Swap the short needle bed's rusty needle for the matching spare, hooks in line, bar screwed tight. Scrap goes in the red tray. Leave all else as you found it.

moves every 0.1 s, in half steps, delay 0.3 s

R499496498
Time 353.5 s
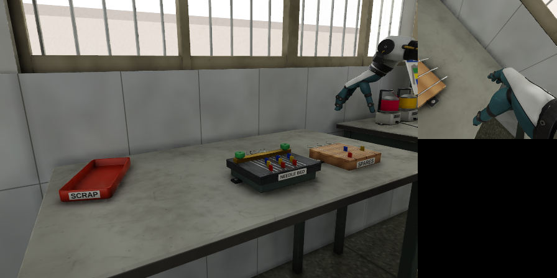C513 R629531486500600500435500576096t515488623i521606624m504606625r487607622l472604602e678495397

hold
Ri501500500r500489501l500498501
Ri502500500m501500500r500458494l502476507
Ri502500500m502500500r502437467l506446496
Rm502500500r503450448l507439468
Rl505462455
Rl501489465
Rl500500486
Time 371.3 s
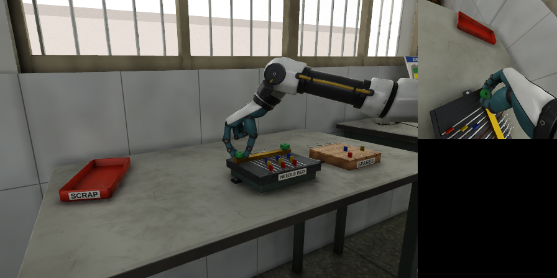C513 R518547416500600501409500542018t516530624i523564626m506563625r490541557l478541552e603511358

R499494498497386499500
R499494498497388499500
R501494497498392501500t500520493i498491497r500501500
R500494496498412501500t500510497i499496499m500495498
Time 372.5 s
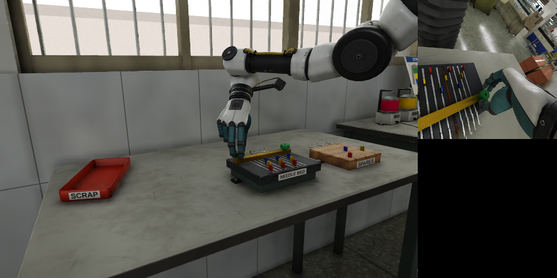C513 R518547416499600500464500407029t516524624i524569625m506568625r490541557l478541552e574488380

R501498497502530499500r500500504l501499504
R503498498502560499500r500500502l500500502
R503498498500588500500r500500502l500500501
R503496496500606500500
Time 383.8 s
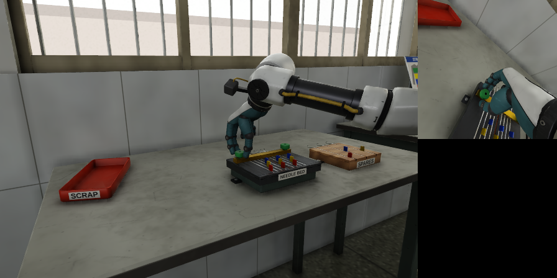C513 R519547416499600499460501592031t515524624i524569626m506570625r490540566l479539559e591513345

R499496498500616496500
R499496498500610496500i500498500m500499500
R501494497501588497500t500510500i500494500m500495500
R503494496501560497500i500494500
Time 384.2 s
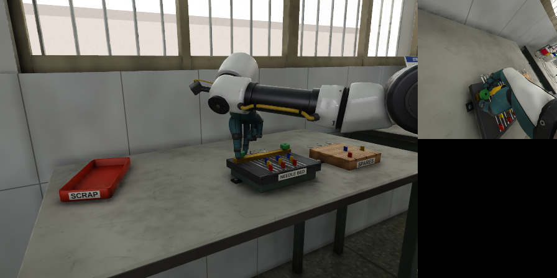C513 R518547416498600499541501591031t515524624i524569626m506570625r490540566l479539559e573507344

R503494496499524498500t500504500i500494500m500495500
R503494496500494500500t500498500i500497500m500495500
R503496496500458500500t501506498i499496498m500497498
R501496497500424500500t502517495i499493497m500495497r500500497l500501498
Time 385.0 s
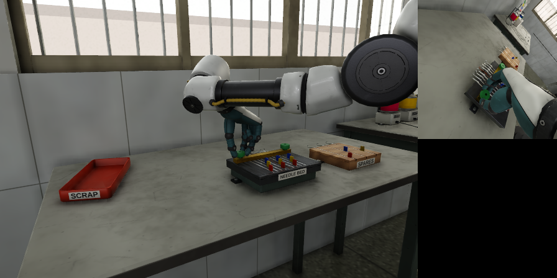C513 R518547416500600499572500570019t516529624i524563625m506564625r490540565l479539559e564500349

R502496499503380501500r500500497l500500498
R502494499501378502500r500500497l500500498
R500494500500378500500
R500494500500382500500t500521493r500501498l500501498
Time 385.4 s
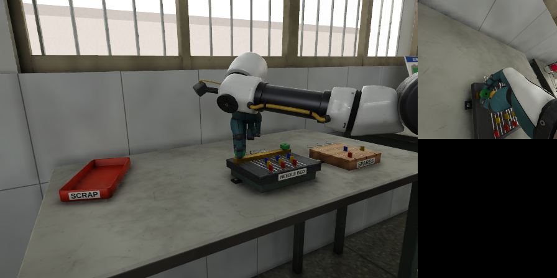C513 R518547415500600499511501599018t516531624i524563626m506564625r490540562l479540556e581511342

R500494500501384502500
R499494498499390503500
R499494498498390501500m500492497r499501499l500501499
R500494500498390501500
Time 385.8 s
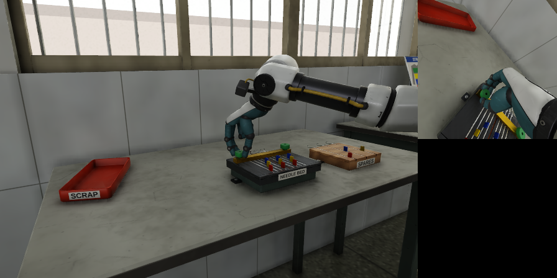C513 R518547416501600500426501567018t516531624i523563626m505563625r490540558l479540553e598513351

R500494500498390501500
R500494500498388501500r500501499
R499494498498388501500
R499494498498390501500
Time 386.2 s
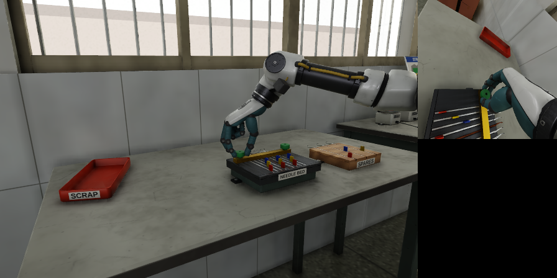C513 R519547416501600501400501507018t515531624i523563625m505564625r490541557l478541552e603506368

R499494498497396499500t500516495i499491497m500493497
R498494497497422499500t500506498i500497499m500498499
R498492497499452498500t500499500i500501500m500501500
R500494496500476500500t500497500i499503500m500503500
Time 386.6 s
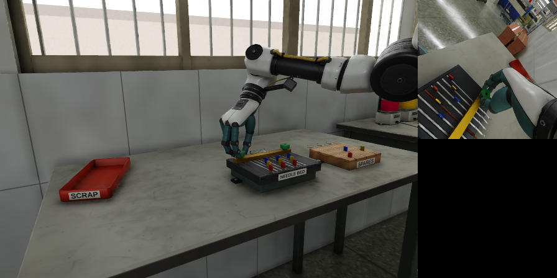C513 R519547416500600501430501428018t515531624i523563625m505564625r490542556l478541551e588497378

Rt499496500i499505500m500505500
Rt499495500i500506500m500506500r500500503l500499502
R501494497499500498500i500504500m501503500r500499504l501498505
Rt500498500r500498507l500499504
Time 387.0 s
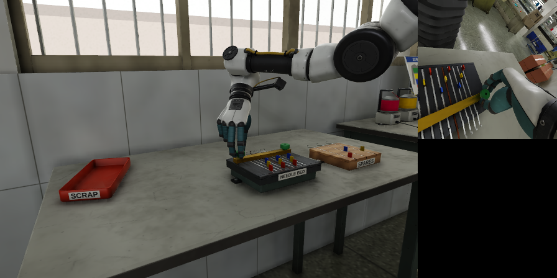C513 R518547416500600500462500407021t516529624i524564626m505565625r490542556l478541551e574489380

hold
Rr500499505l500500502
Rr500500502
Rr500500502
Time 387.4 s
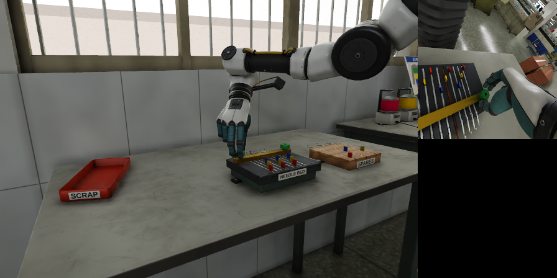C513 R518546416500600500464500407031t515524624i523570625m506570625r490541561l478540555e573488380

R503496496l500500502
hold
R503496498
Rl501500501
hold
Rl501499501
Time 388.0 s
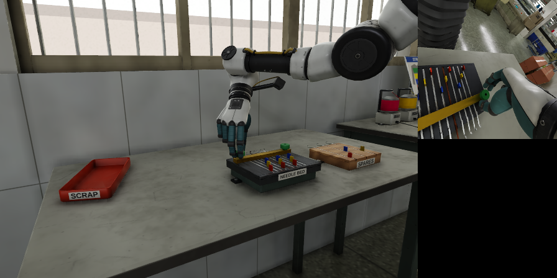C513 R518546416500600500464500407031t515523624i523570625m506570625r490540566l478540559e574488380

R500496496500506500500
R500496496500518500500
R501498497500544500500
R502498499503574501500
R503498496501596502500
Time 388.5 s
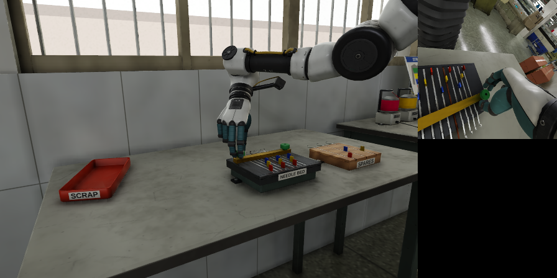C513 R518546416500600500463500407031t515523624i523570625m506570625r490540566l479539560e574488380

R503496496500608500500
R500496496498612501500
R497496495501610502500
R497498495501610502500
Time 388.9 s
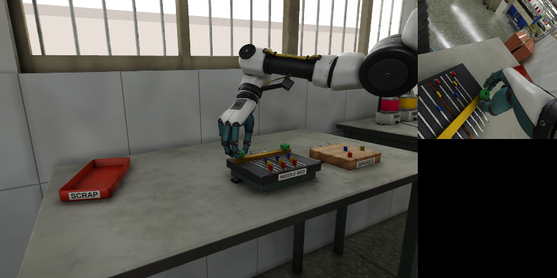C513 R518547416500600501433501426031t515523624i523570625m506570625r490540566l479539560e589497378

R498496497501612502500
R499498498501610502500
R499498498502612499500
R499498498501614497500
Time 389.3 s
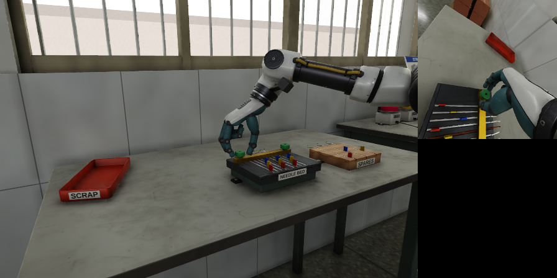C513 R519547416501600500400500494031t515523624i523570625m506570625r490540566l479539560e604507367

R499498498501618497500
R499498498501618497500
R499498498501620497500
R499496498501620497500
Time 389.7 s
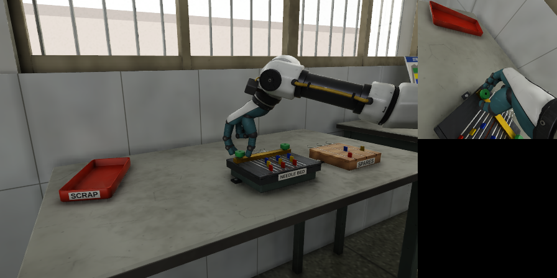C513 R519547416499600499424500565031t515523624i523570625m506570625r490540566l479539560e598513350

R498498497501620497500
R498496497501620497500
R499496498501614497500
R499494498501604497500t500504500i500495500m500496500
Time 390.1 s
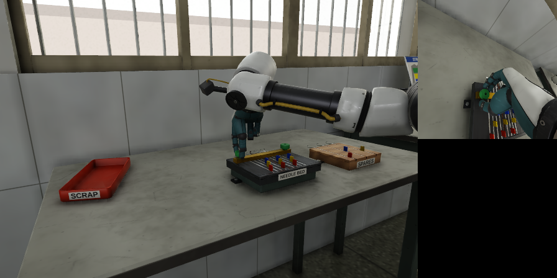C513 R519547416499600499507501600031t515523624i523570625m506570625r490540566l479539560e581510343

R501494497501578497500t500502500i500499500m500499500
R503492496499548498500t501509498i500496499m500497499r500500498l500500498
R503494496499514498500t500504500i500495500m500496500r500501500l500500499
R501494497500484500500t500500501
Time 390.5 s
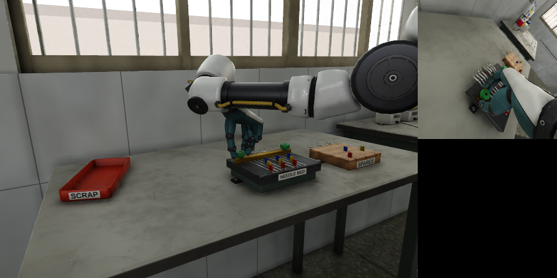C513 R518547416499600500576501565030t515524624i523569626m506569625r490540566l479539560e563499350

R501496497500446500500t500497501i500496501m500497501r500500501l500500501
R501498497500416500500t500502499i500499499m499500500
R500498496500394500500t500512497i500495498m500496498r500500498l500500499
R500498496500386500500t501520494i499491497m500493497r500500497l501500497
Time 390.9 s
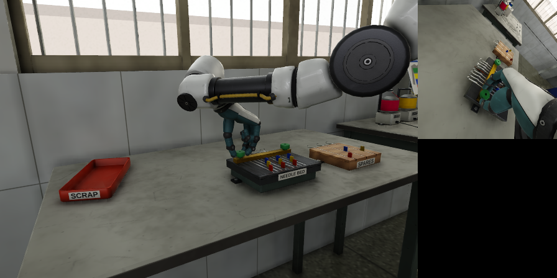C513 R518547416500600500587500550022t515528624i523565625m506565625r490540565l479539559e560496352

R501496497503382501500t501522493i498488496m500491496r500500497
R502496499503380501500m499490496r500500497l501501497
R502496499501380502500i498488496m499489496r500500497
R502496499500378500500t503520493r500500497l500500498
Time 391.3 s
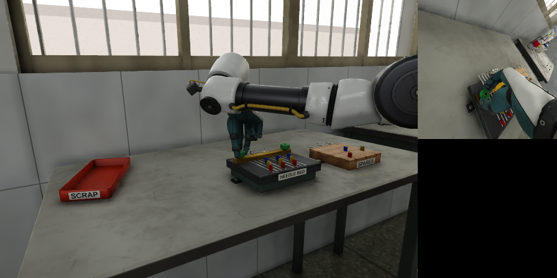C513 R518547416500600499544501590020t516529624i524564625m506564625r490540565l479539559e573507344

R501496497500382500500m500490496r500500497l500500498
R501498497500382500500
R501498497499386503500r500501497l500501498
R501496497498390501500
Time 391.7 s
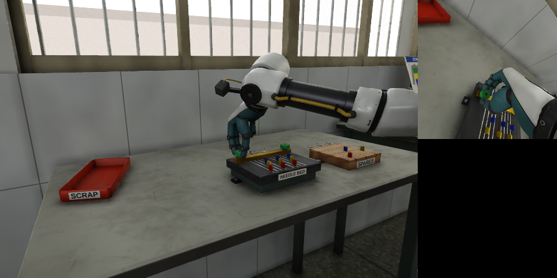C513 R518547416500600500454500589018t515530624i523563625m505563625r490540561l479540555e592513345

R501496497498390501500
R499496498498390501500r499501499l500501499
R500496500498390501500
R502496499497388499500
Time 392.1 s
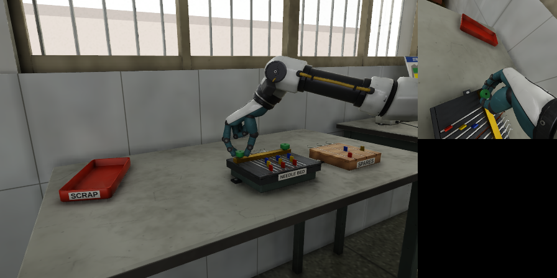C513 R518547416500600501404500529018t516530624i524563625m506563625r490541558l479540552e604510361

R501496497497388499500r500501499l500501499
R501496497497390499500
R501494497498404501500
R500494496500430500500
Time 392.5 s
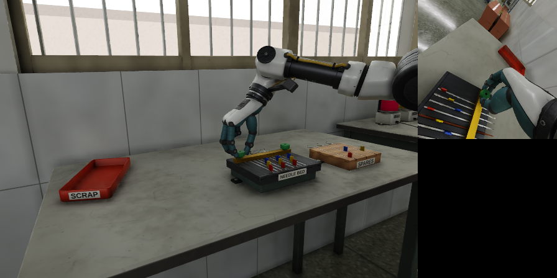C513 R519547416500600501411501454018t516530624i524563625m506563625r490542557l478541552e597501375

R500494496500460500500
R503494496500482500500t501515496i499491497m500493497r500501499
Rt501516495
Rt501514496
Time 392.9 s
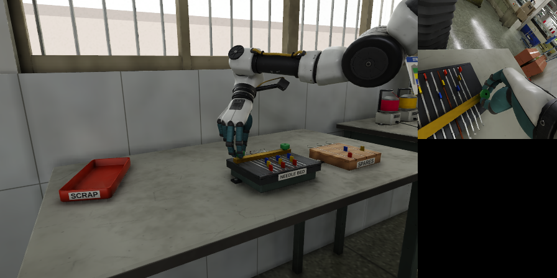C513 R518547416499600500457500410018t516530624i524563625m506563625r490542556l478542551e577490380

Ri498492498
Ri498493498m500494497
R501494497t502513497m500494498
R501492497i499493498m500495498
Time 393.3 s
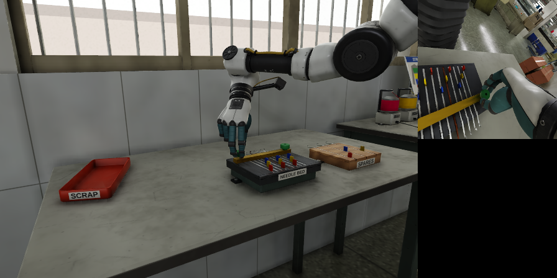C513 R518546416499600500464500407018t515529624i524562625m506563625r490543555l478542551e574489380

R501492497t502512497
Ri499494498
hold
hold
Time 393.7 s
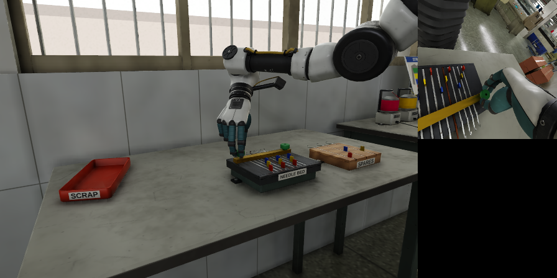C513 R518546416499600500464500407019t515529624i523562625m506563624r490543555l478542551e574489380

R499484498502506499500t501511497
R493472499502516499500
R480474502500542500500
R469486501500566500500
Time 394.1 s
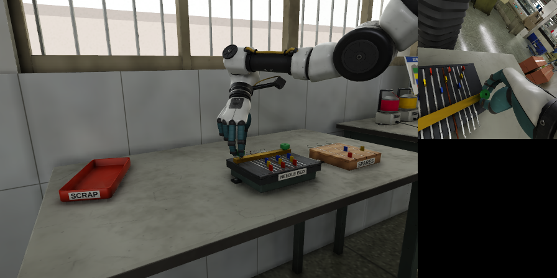C513 R518546416499600500464500407019t516529624i523563625m506563624r490543555l478542551e574489380

R463496503500582500500
R456496504500590500500t502514496i499493498m500494498
R456496504501592502500t502515496i499492498
R454496503501592502500t502516495m500493497
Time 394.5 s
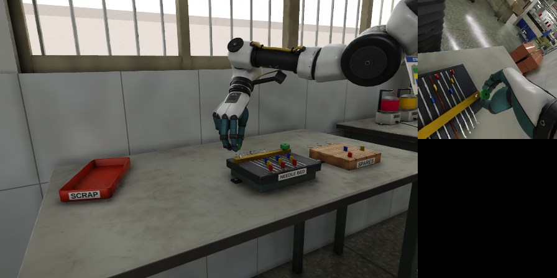C513 R515542416500600500441501420019t516529624i523562625m506563624r490543555l478542551e579492379

R455498505501592502500
R455498505501592502500i499491497
R456504504502592499500
R456514504502590499500
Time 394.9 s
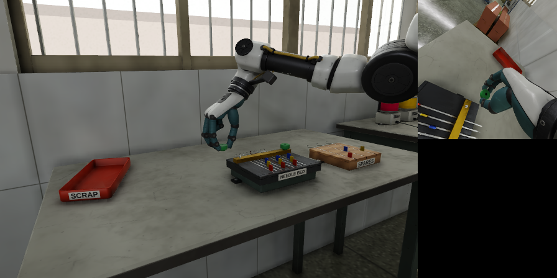C513 R507542418501600500407501462018t516529624i524563625m506563624r490543555l478542551e585499373

R465542503502574499500
R474564503503552501500
R488568500502528499500
R496556497
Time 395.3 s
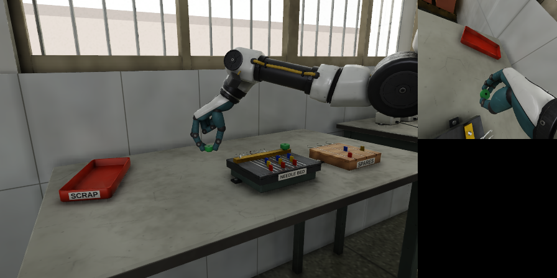C513 R498543419501600499403501526018t516530624i524562625m506563624r490543555l478542551e579504361

R501540497t501513497i498493498m500495498
R501526497503500501500t500510497i498494498
R501512497
Rm501496498
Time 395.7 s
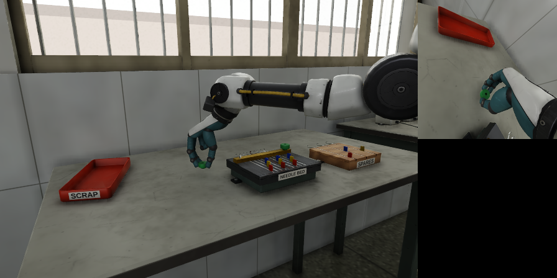C513 R493555420500600499416501555018t516530624i524562625m506563624r490543555l478542551e574504356

Rt501511497
hold
hold
R501498497
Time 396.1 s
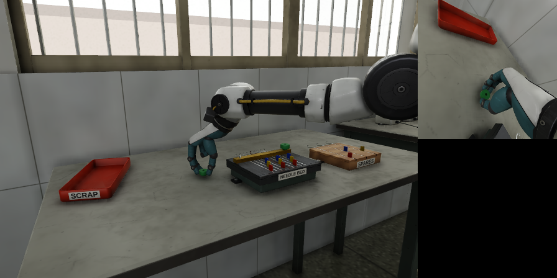C513 R493561420500600500416500555019t515529624i523562625m506563624r490543555l478542551e574504355

R501500497
R501502497
R501502497
R501502497
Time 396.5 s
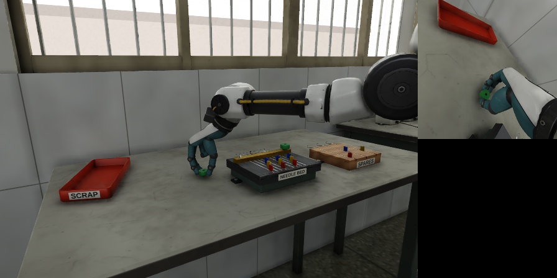C513 R493561420500600500416500555019t515529624i523562625m507563624r490543555l478542551e574504355

R501504497
R501504497
R501496497t502513497
hold
